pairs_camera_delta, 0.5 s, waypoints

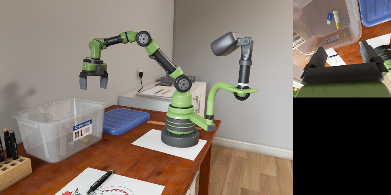R -235 -51 980, -11 97 22, 67 -9 74, 94. Camera 448, 0 -97 -24

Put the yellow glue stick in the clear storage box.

done
